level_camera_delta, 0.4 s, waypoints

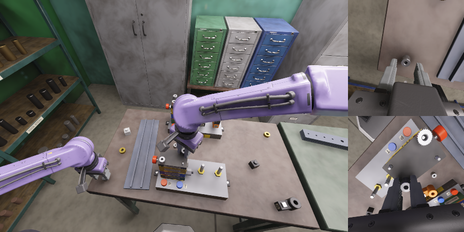R 37 474 255, 0 100 0, -78 0 63, 19. L -303 623 223, 0 100 0, 100 0 -3, 37. Base. Camera 670, 0 74 67, 100 0 0

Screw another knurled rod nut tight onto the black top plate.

R501499500500500500481 L500525500500500500500
